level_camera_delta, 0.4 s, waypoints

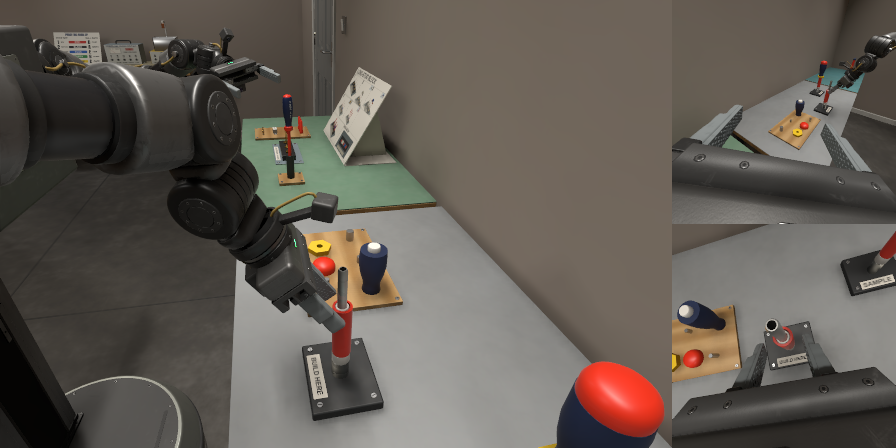R -4 338 368, 56 82 10, 18 0 -98, 50. L -190 172 962, 71 16 -68, -70 17 -69, 110. Camera 1286, 1 50 86, 100 -1 0

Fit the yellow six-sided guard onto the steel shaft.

R477484551500476501505 L499500500
